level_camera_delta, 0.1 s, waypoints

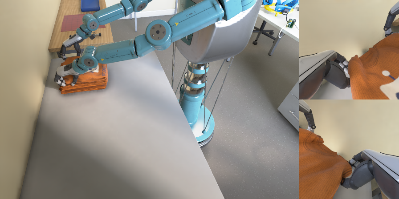R -419 577 863, -13 96 -25, -93 -20 -30, 34, tips 17 22 125, 22 72 126, 4 72 125. L -377 575 670, -23 96 18, 97 21 14, 24, tips 12 -29 124, 21 -67 125, 4 -67 125. Base. Camera 652, 0 72 70, 100 0 0

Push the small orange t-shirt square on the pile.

R495500515499500500499t499500500m500499500 L504504482500500500501t503500500i500500500m500499500 B500500499
